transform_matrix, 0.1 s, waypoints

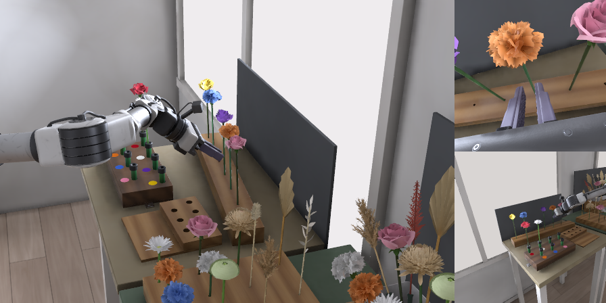R 873 213 155, 78 7 -62, 10 -99 2, 16. Camera 679 -1294 927, 13 88 -45, 99 -14 1
matrix: 0.611 0.104 0.785 0.873 0.081 -0.994 0.069 0.213 0.787 0.021 -0.616 0.155; gripper: 0.016

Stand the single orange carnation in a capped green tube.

matrix: 0.611 0.106 0.785 0.888 0.082 -0.994 0.071 0.215 0.788 0.021 -0.616 0.155
